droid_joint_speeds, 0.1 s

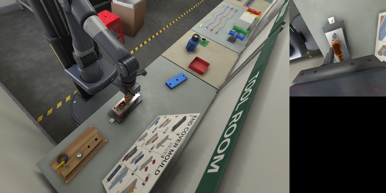R joints 5 18 91 0 71 -94, 450 -31 103, 0 0 -100, 100 -1 0, 26. Torso joints 356. Base. Camera 711 -314 721, -26 46 -85, 78 62 9

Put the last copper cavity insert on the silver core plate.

[0.00, 0.03, 0.04, 0.00, -0.07, 0.00, 1.00, 0.000, 0.000, 0.000, 0.00]
